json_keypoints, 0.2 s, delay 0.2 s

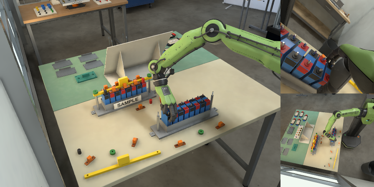R 426 -481 98, 11 3 -99, 3 100 3, 72, tips 14 3 124, 24 90 125, 6 90 126, -10 40 65. Base. Camera 898 259 879, -33 -73 -60, -89 45 -4
{"arm": {"points": [412.6, -484.4, 217.2, 424.4, -527.0, 96.5, 427.5, -434.7, 99.6], "thumb": [14.5, 2.8, 124.3], "index": [24.1, 90.2, 125.3], "middle": [6.4, 90.1, 125.5], "ring": [-9.8, 39.8, 64.9]}, "base": [0.0, 0.0, 0.000]}

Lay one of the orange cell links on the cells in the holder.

{"arm": {"points": [417.9, -494.1, 264.8, 426.6, -527.1, 140.8, 428.0, -435.1, 150.9], "thumb": [14.6, 2.8, 124.3], "index": [24.1, 90.4, 125.2], "middle": [6.4, 89.9, 125.5], "ring": [-9.8, 39.9, 65.1]}}
